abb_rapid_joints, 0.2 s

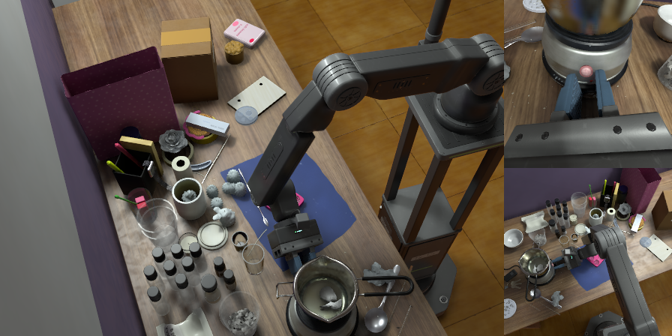R joints -6 69 87 86 73 9, 414 214 784, -4 95 -30, 96 12 27, 21. Camera 577 624 1873, -9 -53 -84, -97 25 -5
MoveAbsJ [-5.8,68.9,86.6,85.7,72.6,9.4], vmax, fine, tool0;
g_MoveTo 21.4;

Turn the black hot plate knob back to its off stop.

MoveAbsJ [-5.5,68.9,88.4,88.7,72.3,-1.4], vmax, fine, tool0;
g_MoveTo 31.4;
